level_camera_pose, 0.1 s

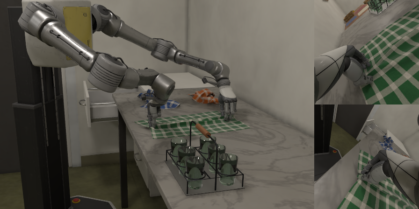R -20 501 1488, -1 100 2, -27 -2 96, 0, tips 17 41 135, 26 56 136, 6 58 136, -11 46 61. L 326 500 1603, 0 100 0, -28 0 96, 31, tips 14 -24 134, 26 -70 135, 7 -71 135, -11 -43 71. Base. Camera 1319, 0 26 96, 100 0 0
R495625622499600502473498596000t500500500i500500500m500500500r500500500 L582625651500600500472500596031t500500500i500500500m500500500r500500500 B500500500

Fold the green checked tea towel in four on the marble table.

R495626622499600502473498596000t502513496i498493498m500493497r500501500 L582625651500600500472500596023t501497500i500505500m500505500
